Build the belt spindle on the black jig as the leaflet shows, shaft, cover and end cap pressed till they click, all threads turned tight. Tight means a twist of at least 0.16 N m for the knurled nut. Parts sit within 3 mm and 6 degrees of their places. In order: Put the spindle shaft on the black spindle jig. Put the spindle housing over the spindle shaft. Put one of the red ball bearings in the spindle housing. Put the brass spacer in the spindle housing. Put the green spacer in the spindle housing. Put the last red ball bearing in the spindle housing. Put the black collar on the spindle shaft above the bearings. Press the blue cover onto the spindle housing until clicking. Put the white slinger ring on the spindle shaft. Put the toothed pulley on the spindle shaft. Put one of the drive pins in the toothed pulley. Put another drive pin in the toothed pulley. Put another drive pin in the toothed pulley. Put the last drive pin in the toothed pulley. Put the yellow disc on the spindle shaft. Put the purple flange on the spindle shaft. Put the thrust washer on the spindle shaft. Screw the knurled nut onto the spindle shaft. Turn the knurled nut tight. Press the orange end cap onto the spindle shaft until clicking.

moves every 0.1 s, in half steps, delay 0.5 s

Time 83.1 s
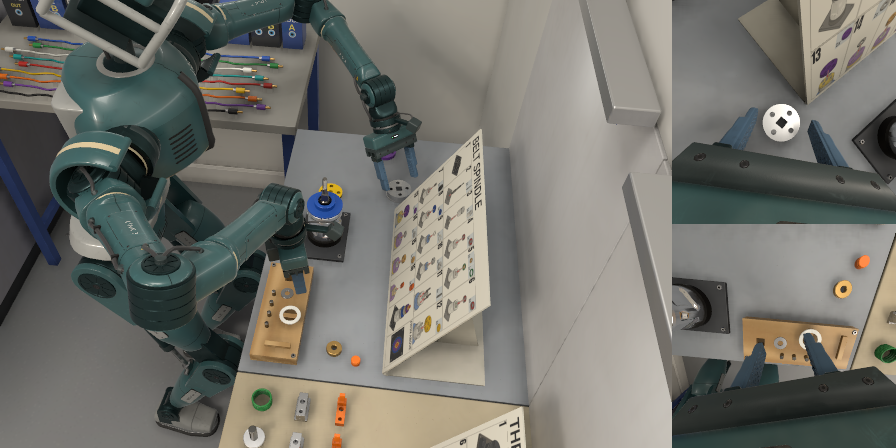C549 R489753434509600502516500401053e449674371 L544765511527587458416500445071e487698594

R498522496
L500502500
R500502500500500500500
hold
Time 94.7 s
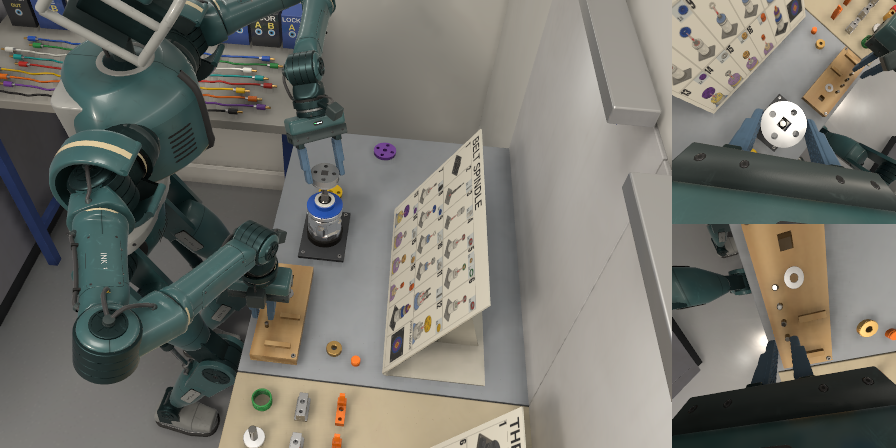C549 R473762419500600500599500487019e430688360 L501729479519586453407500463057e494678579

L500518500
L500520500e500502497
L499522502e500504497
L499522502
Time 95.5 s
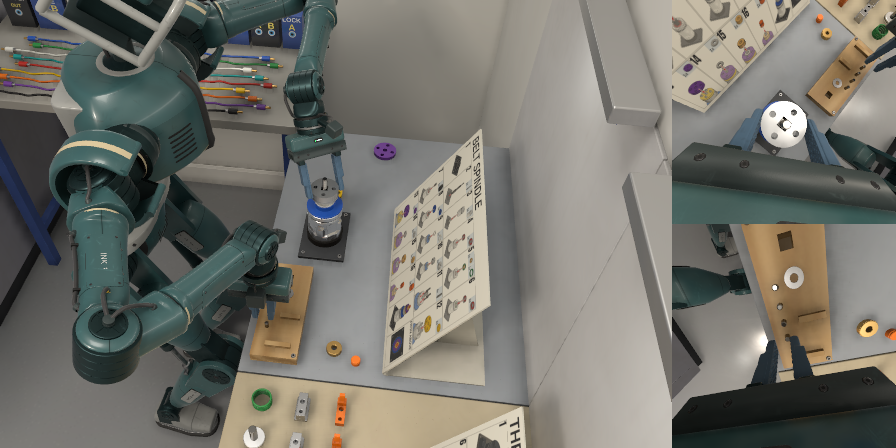C549 R473762419500600500599500487019e430689360 L501741479519586453407500463057e495683579

R508532494
R507536495e510502501
R501528498
R500516500
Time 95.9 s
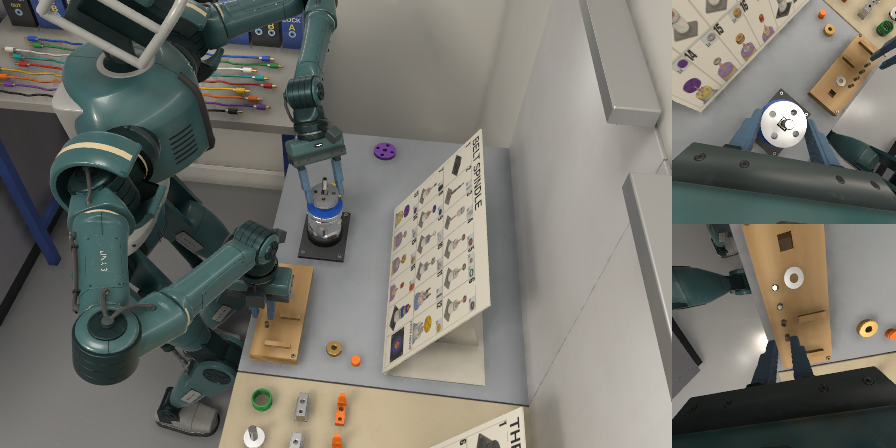C549 R473762419500600500599500487019e430689360 L501743479519586453407500463057e495685579

hold
R500500500
R500500500501500498481 L500502500500500500511
hold
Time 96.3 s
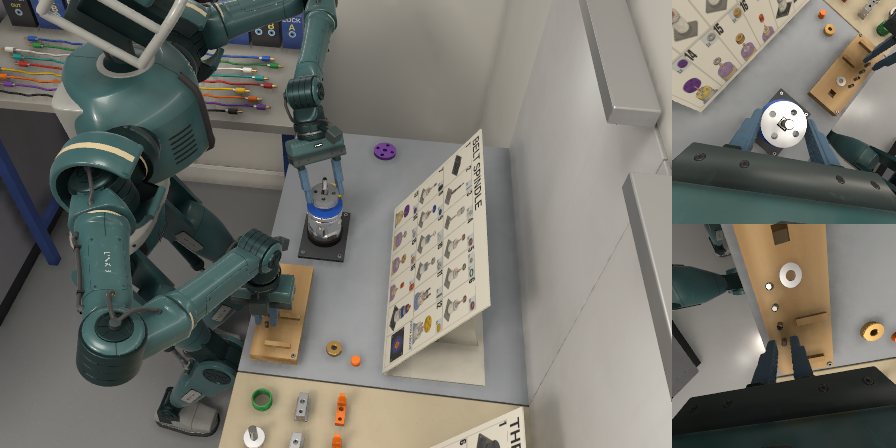C549 R474767418499600500599501487019e431690360 L501743479519586453407500463057e495684579

hold
hold
hold
hold
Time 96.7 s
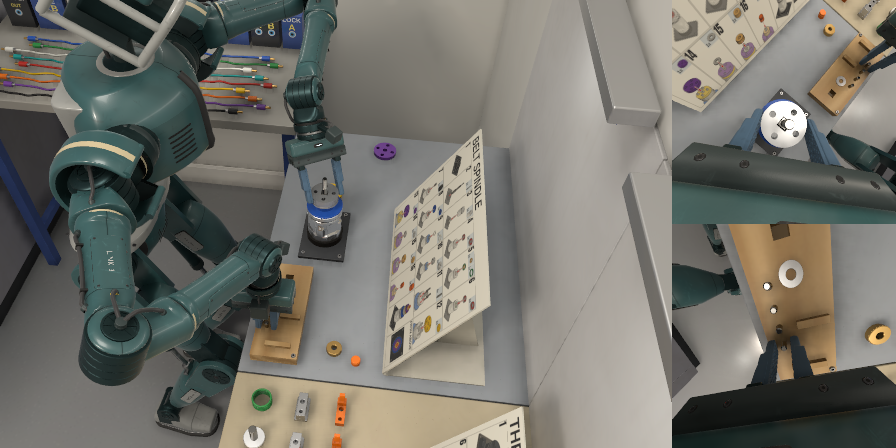C549 R474769418500600500599500487019e432690361 L501743479519586453407500463057e495684579

R500480500 L498482509
R502458504 L492468522
R511440518 L482472554
R524434534 L479490579
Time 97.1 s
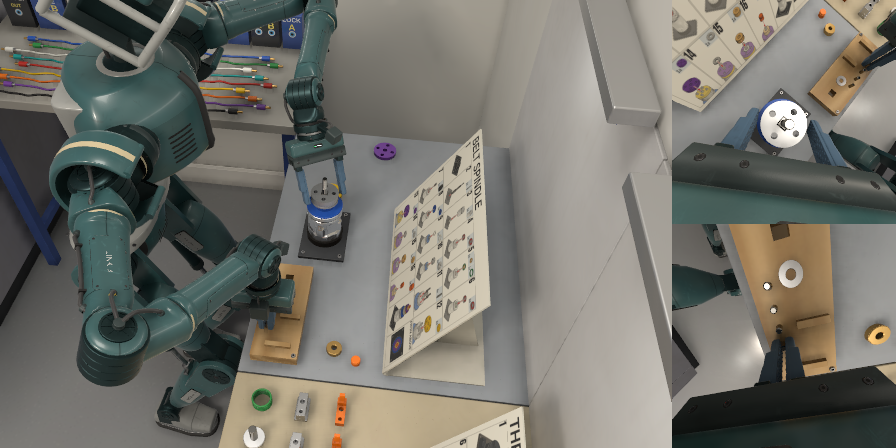C549 R474769418500600500599500487006e431691360 L501744479519586453407500463068e495684579

R536432553 L492522586500498500500
R543436564e578456539 L509554574502498501500
R546438569e580450548 L524578558
R548436573500500500500 L533586550
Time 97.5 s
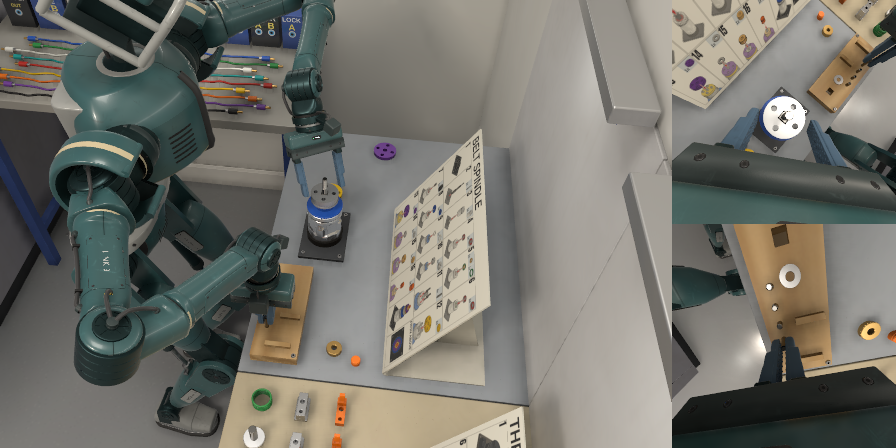C549 R475764419500600500599500487006e430689360 L499740482519586453407500463068e494683581

R546438578 L529580555500498500500e468532533
R544444581 L521566558
R537454585 L510552540
R533462593 L503542518
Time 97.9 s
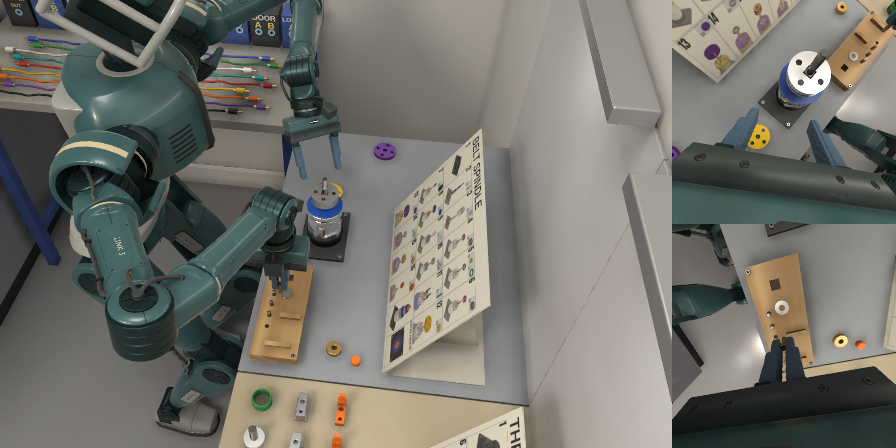C549 R482749430500600500599500487006e442682365 L499746499519587454408500462068e484687597

R532466597e560468587 L500524503
R529464594
R526462586
R522470572
